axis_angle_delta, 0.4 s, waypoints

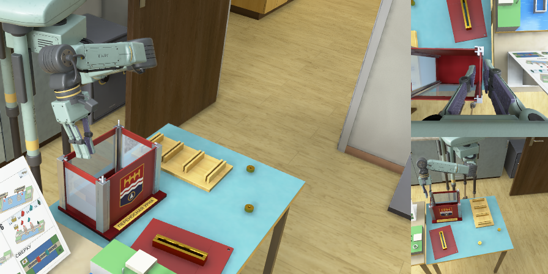R 483 -502 1024, 33 -12 -94, -36 -93 -1, 16. Base. Camera 936 -1506 1795, -12 83 -54, 97 21 11

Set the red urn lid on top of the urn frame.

position: 0.2 -0.1 -0.2; rotation: 0.34 0.92 0.18 0.3
base: 7.9 -4.8 2.5
